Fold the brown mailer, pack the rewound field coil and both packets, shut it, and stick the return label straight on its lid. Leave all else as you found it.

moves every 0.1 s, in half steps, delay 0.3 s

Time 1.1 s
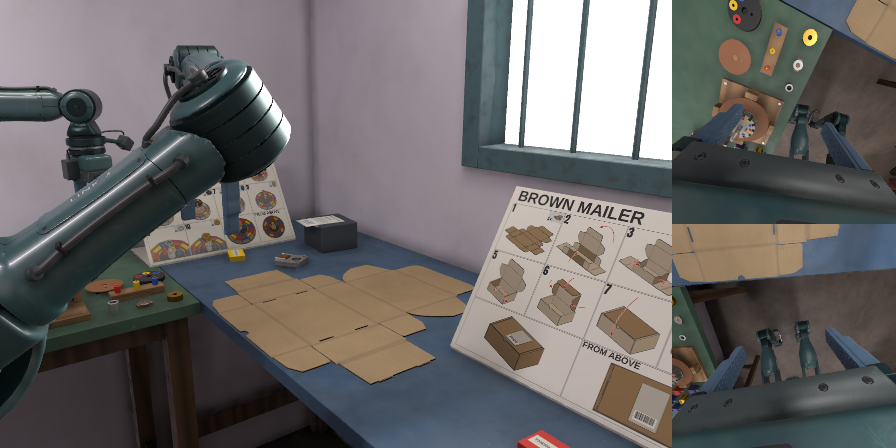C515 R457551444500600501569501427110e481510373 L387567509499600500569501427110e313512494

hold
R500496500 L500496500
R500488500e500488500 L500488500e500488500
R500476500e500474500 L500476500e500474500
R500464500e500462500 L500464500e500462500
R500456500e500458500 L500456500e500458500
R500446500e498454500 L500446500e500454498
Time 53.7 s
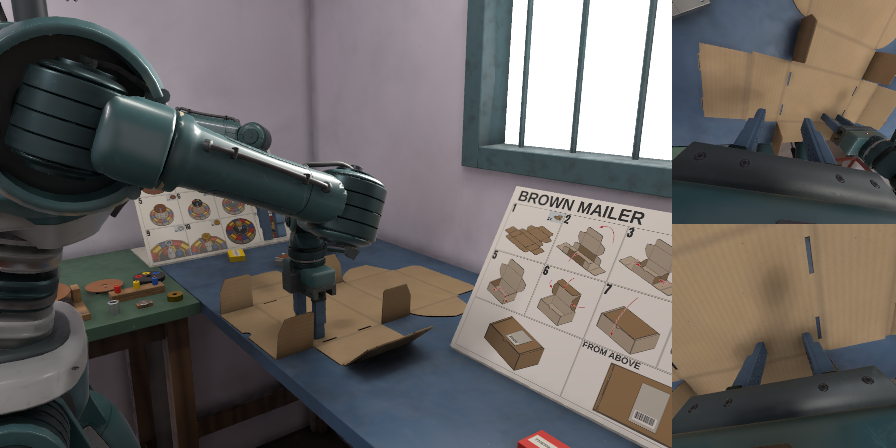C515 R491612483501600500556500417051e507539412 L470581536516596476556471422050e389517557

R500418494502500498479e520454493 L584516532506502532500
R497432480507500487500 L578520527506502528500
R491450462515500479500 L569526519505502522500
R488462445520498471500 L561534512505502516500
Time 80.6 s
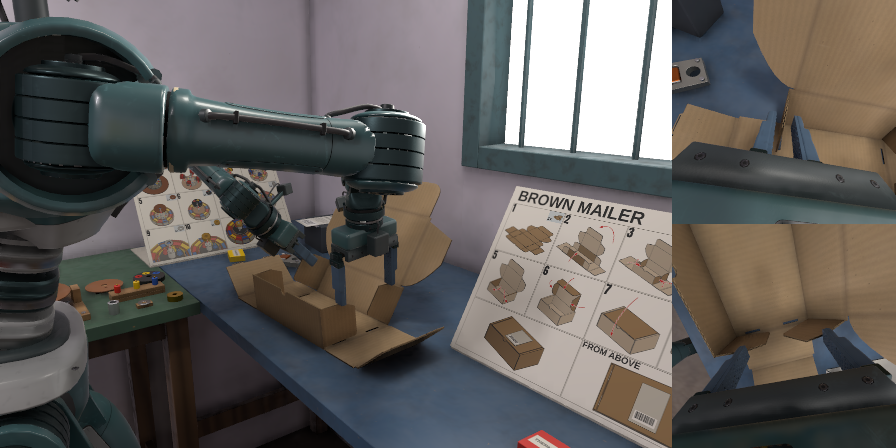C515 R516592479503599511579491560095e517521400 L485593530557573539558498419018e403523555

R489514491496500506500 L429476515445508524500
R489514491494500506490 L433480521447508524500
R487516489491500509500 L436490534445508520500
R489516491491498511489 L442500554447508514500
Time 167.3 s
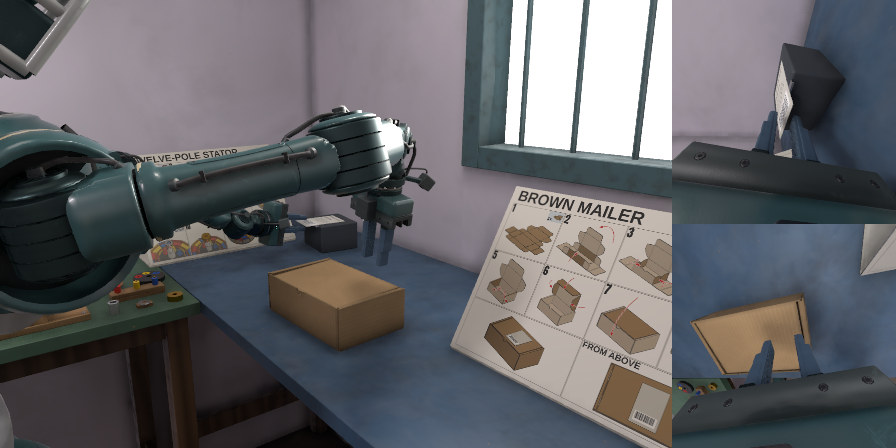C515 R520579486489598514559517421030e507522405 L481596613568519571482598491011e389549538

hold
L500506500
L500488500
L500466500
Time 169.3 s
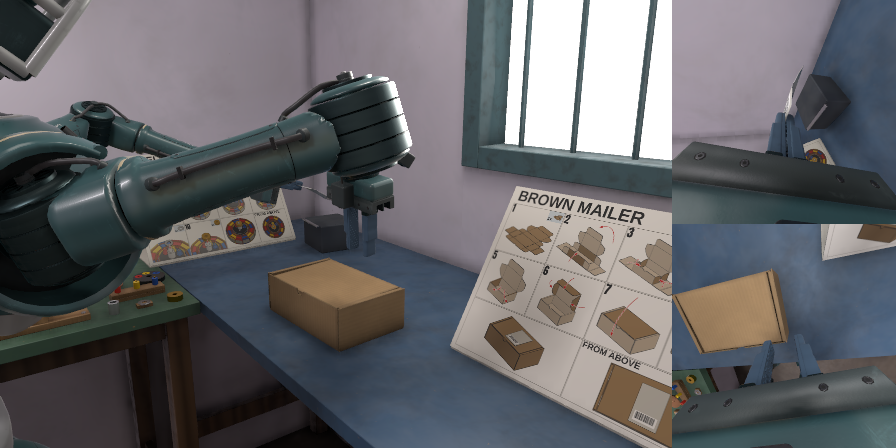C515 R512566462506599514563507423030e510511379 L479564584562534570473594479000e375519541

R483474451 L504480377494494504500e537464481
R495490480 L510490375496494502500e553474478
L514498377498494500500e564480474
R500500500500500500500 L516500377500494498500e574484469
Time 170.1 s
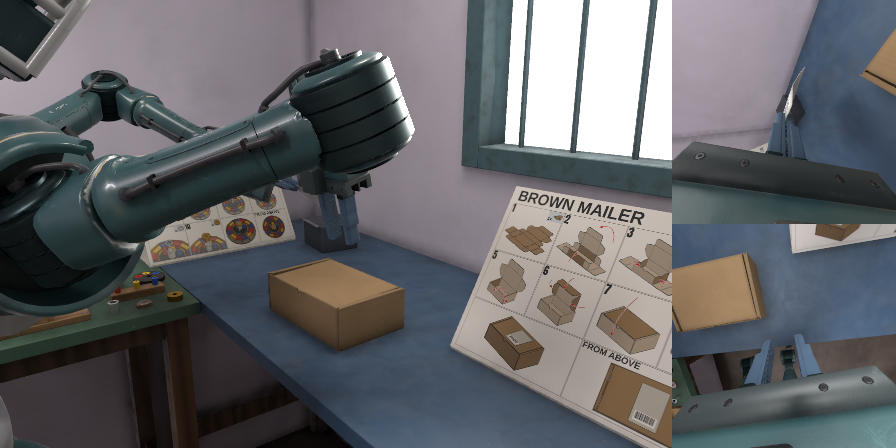C515 R506558447516598513564500423030e507508365 L482557532555541573470591471000e394507532

L535538391517494487500e610526412
L537544393519496487500e604548407
L535548401519496487500e590556406
L532548414517496487500e572562411
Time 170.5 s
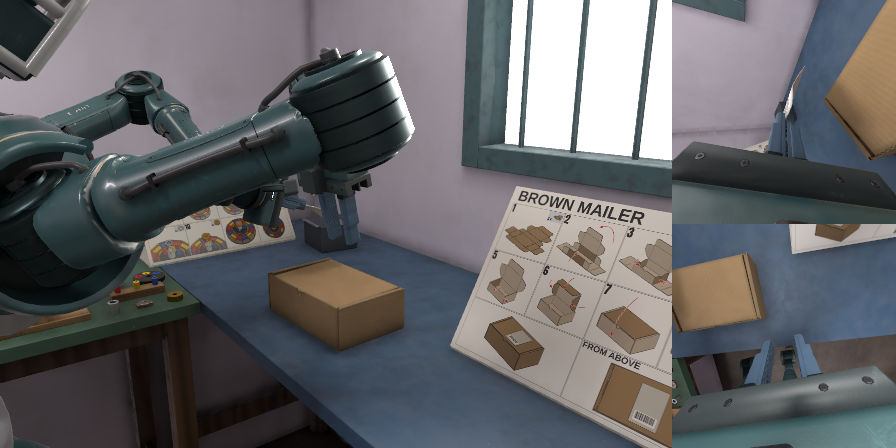C515 R506558447516598513564500423030e508508365 L488563508554531578478595478000e417510516

L528552440513498489500e550566433
L524552468509498491500e529562458
L513534491
L504512498
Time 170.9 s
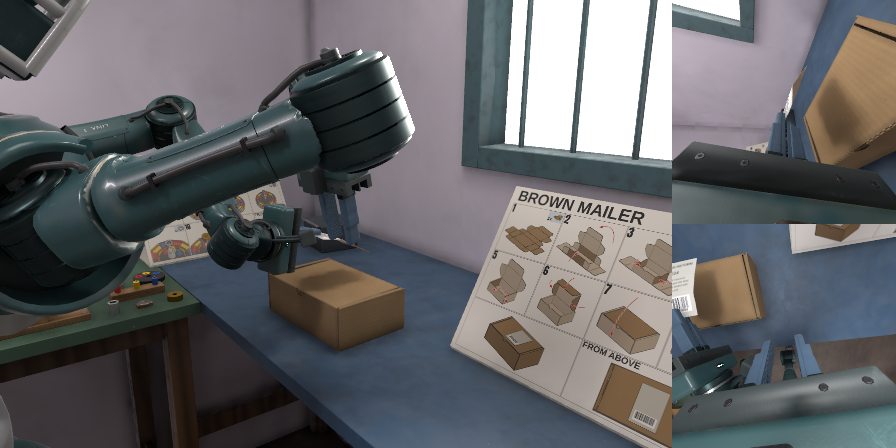C515 R506558446516598513564500423030e508508365 L495573490554516583487599490000e433523498

hold
L500500500
R501504508 L502504502
R507520544496502504500 L504522502
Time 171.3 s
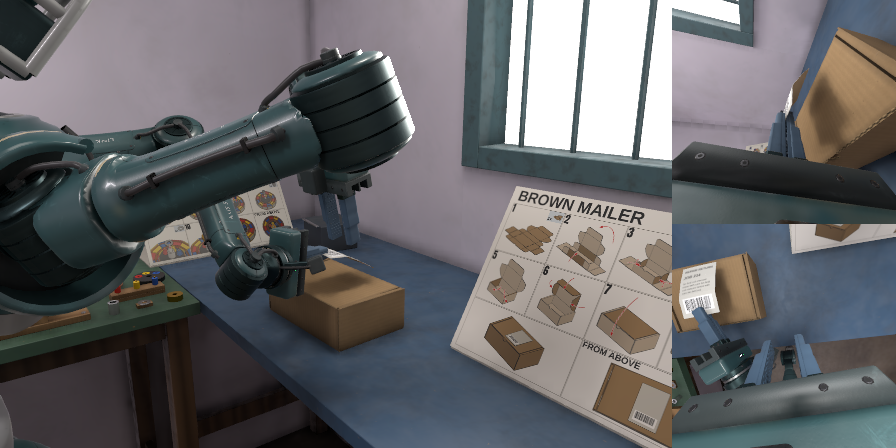C515 R506558447516598513564500423030e508508365 L497578489553513584489599492000e434528495

R512540581495502508500 L504542502
R515550603493502509500 L500550500498500502500
R515550605493502509500 L498546498498500502500
R515548603493502509500 L496536494496500504500
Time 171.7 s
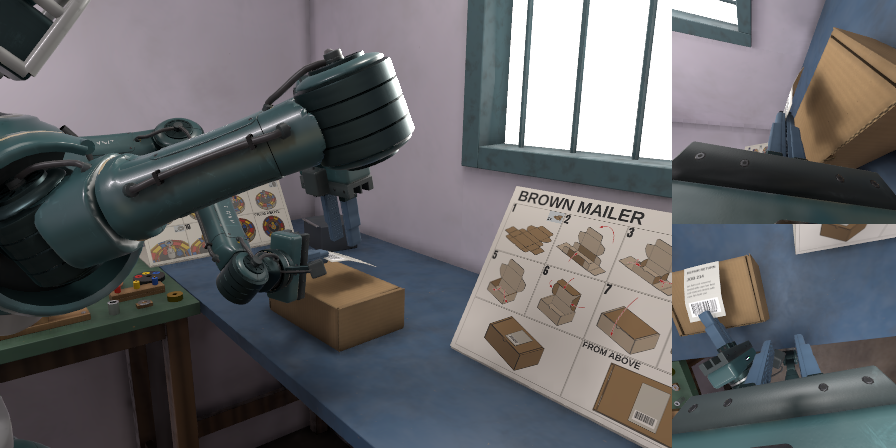C515 R508562455513599511563500423030e509509375 L497582489553513584489599492000e435531494

R515550603493504509500e482530617 L494528494
R515550605495504508500e470530620 L496514496
R515550603495502508500e460542617
R510550590494502506500 L500500500
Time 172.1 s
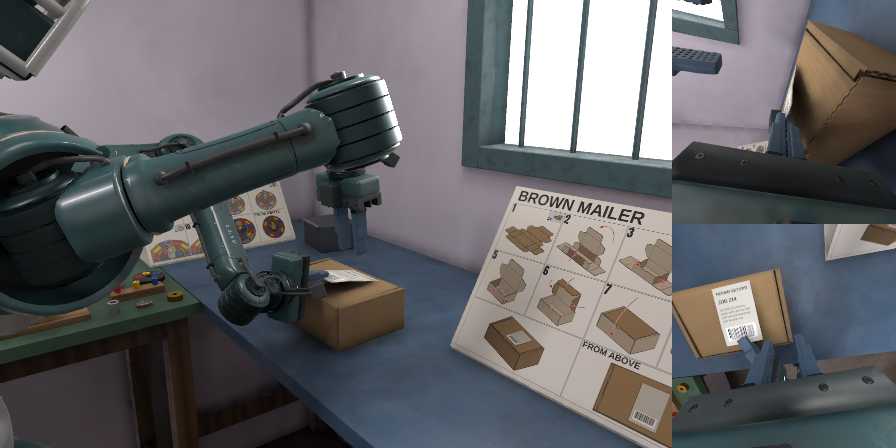C515 R511573477506600504562499421030e507514400 L497590488553516583487599490000e435537493

R505554572496502504500
R497556550
R494556530500500502500 L500500500
R495542514
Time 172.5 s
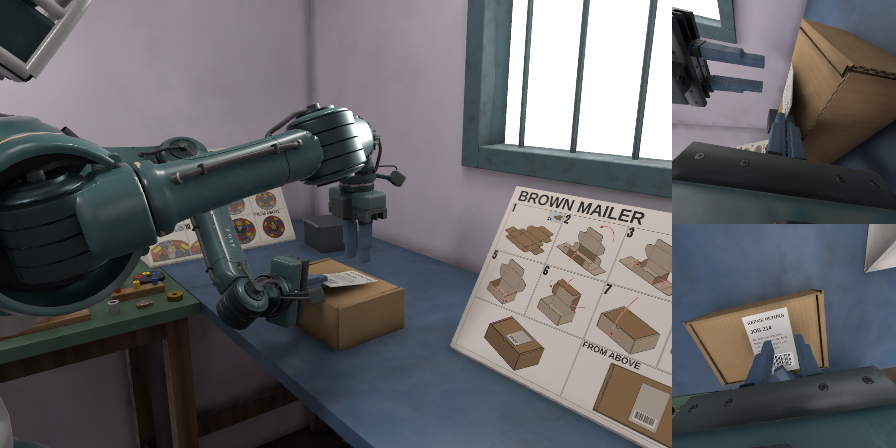C515 R513584497501600500560499420030e498524423 L496591488553516583487599490000e435537493

R498524504
R500514500
R502516500 L500500500500500502510
R502516500
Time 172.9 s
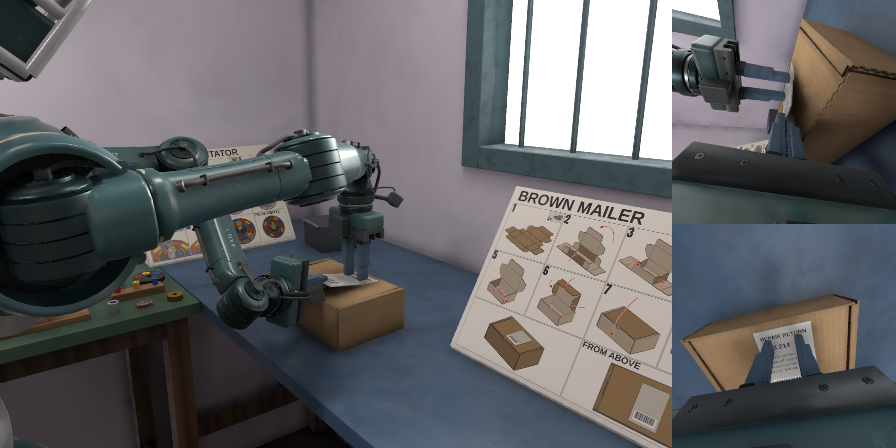C515 R512592501500600500560500420030e495530428 L496591488553516583487599490000e435537493

L498500498
L498500498
L496498496e502490496
L483494487
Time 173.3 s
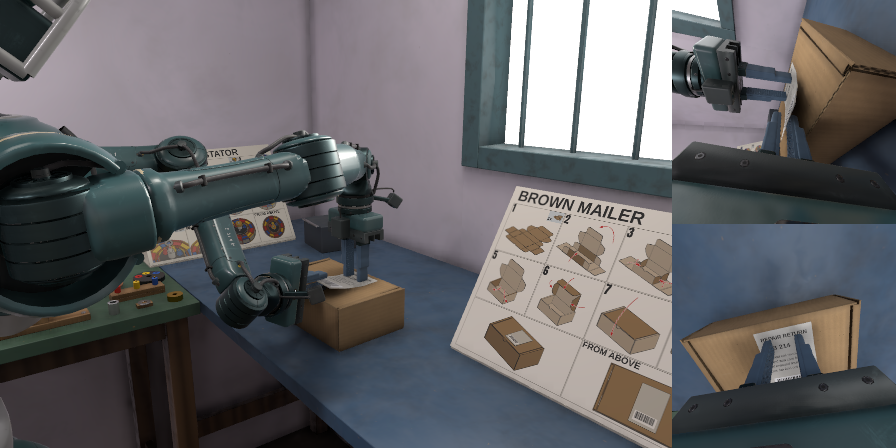C515 R512592501500600500560500420030e495530428 L496591488553516583486598490010e435537494

L467490480
L453488487498500502500
L446486502496500504500
L441486520494500506500e484466535
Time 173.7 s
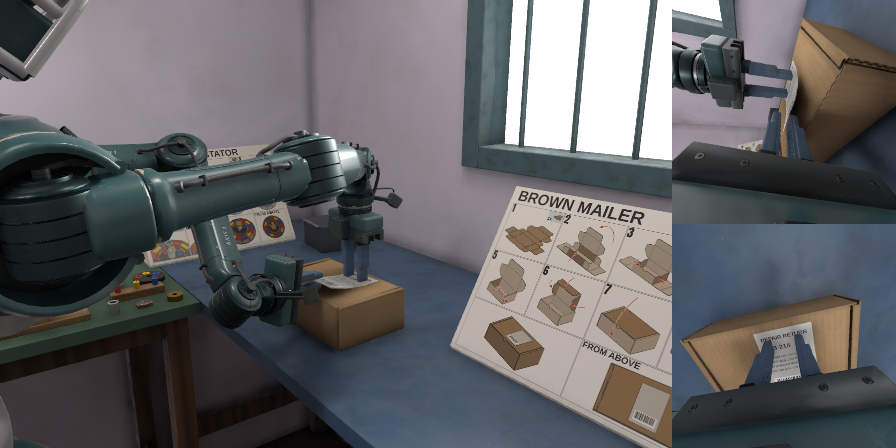C515 R512592501500600500560500420030e495530428 L492589485553516583486598490010e435536493

L438488536494500506510e480454537
L437492550496498506500e475458544
L440494558496498506500
L442496562496498506500
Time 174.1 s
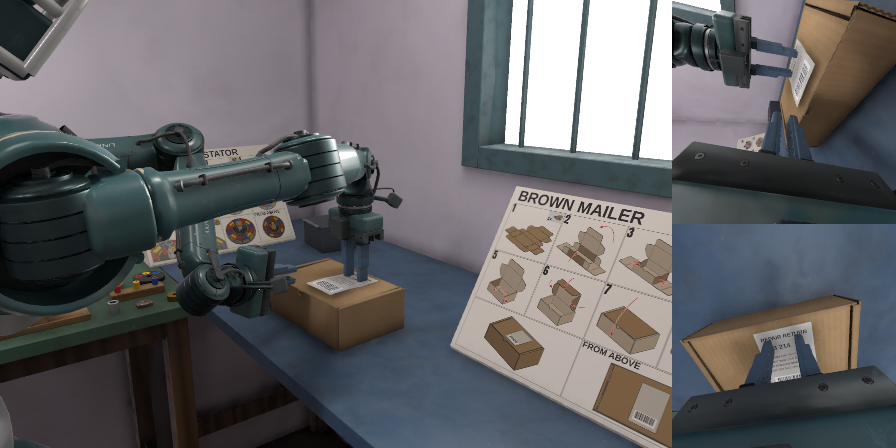C515 R512592501500600500560500420030e495530428 L479586488553521582482597486011e432529500

L446496558496500504500
L466498536
L489500515
hold
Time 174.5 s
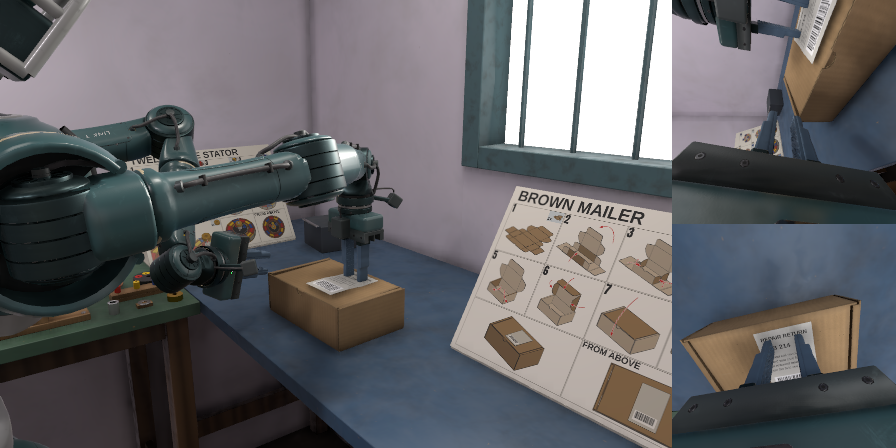C515 R512592501500600500560500420030e495530428 L466584500552525582479596484020e424523512

hold
hold
hold
L504504502
hold
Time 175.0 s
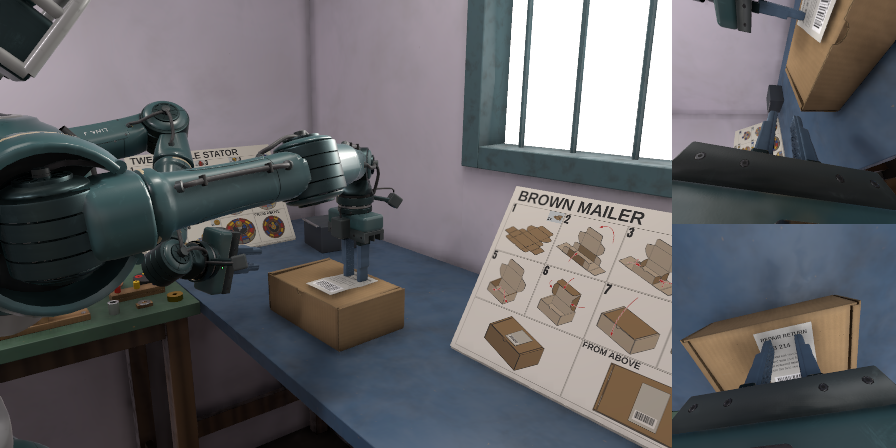C515 R512592501500600500560500420030e495530428 L464584502552525582479596484020e423523514

hold
hold
R500498496
R495484492
R474484478500500500500e520470471
